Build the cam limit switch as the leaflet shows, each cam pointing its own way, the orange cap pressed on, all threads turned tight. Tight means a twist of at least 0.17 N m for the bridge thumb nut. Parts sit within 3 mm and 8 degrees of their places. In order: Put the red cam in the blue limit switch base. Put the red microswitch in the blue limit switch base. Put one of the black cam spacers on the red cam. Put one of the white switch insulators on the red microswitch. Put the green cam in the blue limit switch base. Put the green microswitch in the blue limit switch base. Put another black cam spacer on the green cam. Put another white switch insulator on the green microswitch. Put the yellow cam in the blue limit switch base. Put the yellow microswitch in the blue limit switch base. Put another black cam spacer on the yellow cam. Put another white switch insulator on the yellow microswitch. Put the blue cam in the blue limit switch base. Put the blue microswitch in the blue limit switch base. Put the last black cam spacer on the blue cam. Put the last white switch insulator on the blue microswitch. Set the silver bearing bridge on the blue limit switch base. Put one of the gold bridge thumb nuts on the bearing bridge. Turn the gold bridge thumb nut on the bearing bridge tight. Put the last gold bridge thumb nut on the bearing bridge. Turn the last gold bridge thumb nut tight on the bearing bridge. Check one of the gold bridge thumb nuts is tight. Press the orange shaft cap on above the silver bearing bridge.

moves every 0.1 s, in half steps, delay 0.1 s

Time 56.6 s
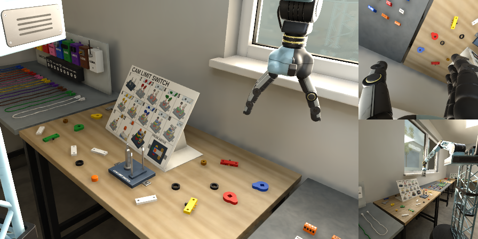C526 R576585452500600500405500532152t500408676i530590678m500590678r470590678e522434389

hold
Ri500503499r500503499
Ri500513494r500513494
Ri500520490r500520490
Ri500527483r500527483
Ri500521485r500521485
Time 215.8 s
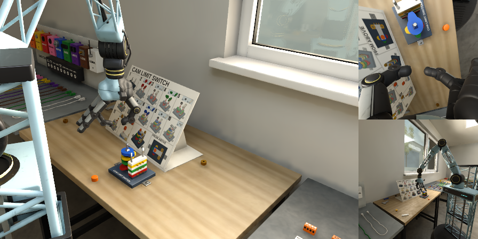C526 R446625504498600498409498458026t500473658i530625657m500522660r470622660e445467433

R436512617502480500500t500500499i500499501m500497499
R436512617502480500500t500502498i500495504m500494497r500500499
R436510615502480500500t500502500i500500499m500500499r500503497
R438510615502480498500i500502499m500502501r500505496
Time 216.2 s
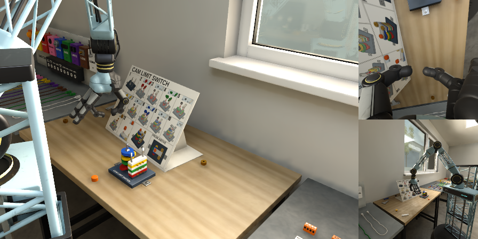C526 R433627527498600498416498446020t500475657i530622659m500518659r470620661e445476450

R436510617502480498500r500503497
R436512617502480500500r500504496
R436510615502480500500r500502498
R438510615504480500500
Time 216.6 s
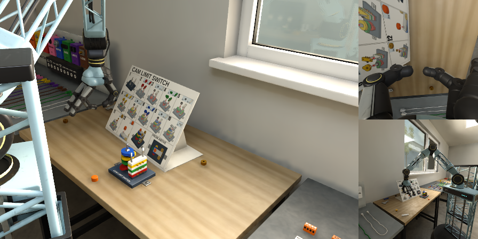C526 R421629548499600498423498436021t500476658i530625657m500521660r470623658e443485463

R436510617504480498500
R438512617502480500500
R458516618502482500500
R492522620504488500500
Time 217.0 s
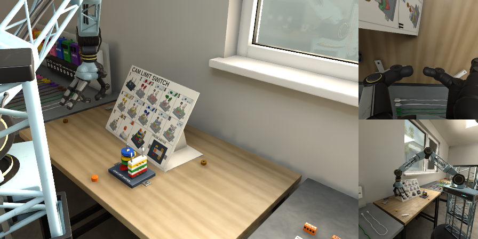C526 R407632573499600498434498425021t500476658i530625657m500521660r470625657e436503483

R539528608504496498500e503588558
R578532592504504498500
R605534571502510500500
R617532558504514500500
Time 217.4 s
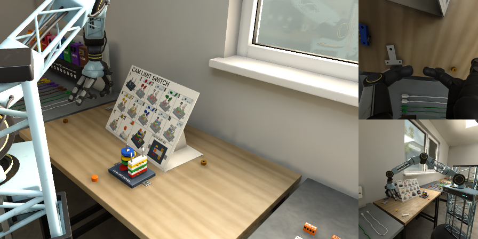C526 R415637594500600499436499423021t500476658i530625657m500521660r470625657e438520493

R624532548504514498500
R624530544502514498500
R614528538502514498500
R599524533502514498500
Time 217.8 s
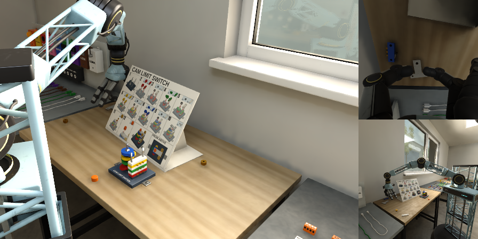C526 R436643603500600499430499429021t500476658i530625657m500521660r470625657e443531496

R575518524502510498500
R551510517502506498500
R530508509
hold
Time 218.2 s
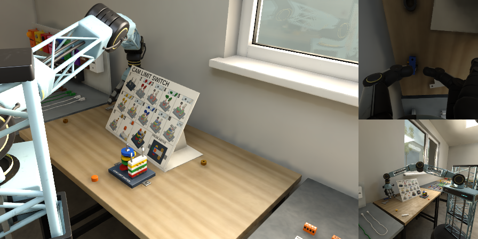C526 R452647609500600499425499434021t500476658i530625657m500521660r470625657e445542499

hold
hold
hold
hold
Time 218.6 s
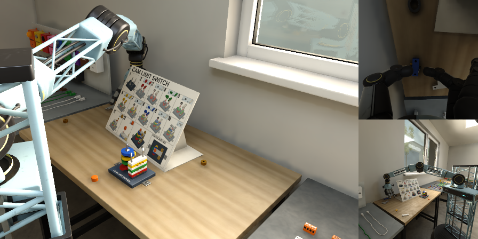C526 R453647609500600500425500434021t500476658i530625657m500521660r470625657e445543499

R502508500500502500500
R504516500
R506528500
R506534500
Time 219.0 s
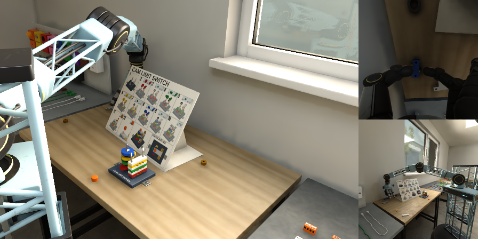C526 R454650609500600500424500435021t500476658i530625657m500521660r470625657e446545499

R504532500
R502526500
R500518502
R500512500t500502500m500498500
